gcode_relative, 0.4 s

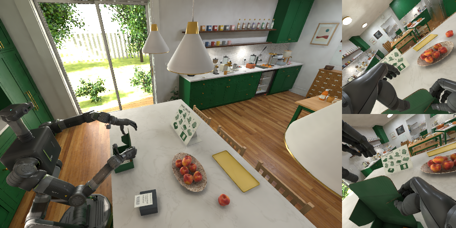R 606 -95 204, 8 88 -46, 100 -9 1, 0, tips 15 39 123, 20 54 125, 2 53 124, -13 53 121, -27 52 109. L 627 -54 341, 28 -1 -96, -96 2 -28, 78, tips 15 0 124, 21 -93 126, 4 -93 125, -12 -94 122, -27 -91 108. Base. Camera 613 -997 1042, 30 80 -53, 93 -36 -1

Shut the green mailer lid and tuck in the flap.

T1 G91 G1 X0.6 Y0.0 Z0.2 A0.1 B0.3 C0.1 S0.0
T1 M100 (thumb) -1.1 -1.0 -0.1
T1 M100 (middle) -0.3 1.8 0.8
T2 G91 G1 X36.7 Y-1.7 Z0.8 A0.0 B0.0 C0.0 S77.7
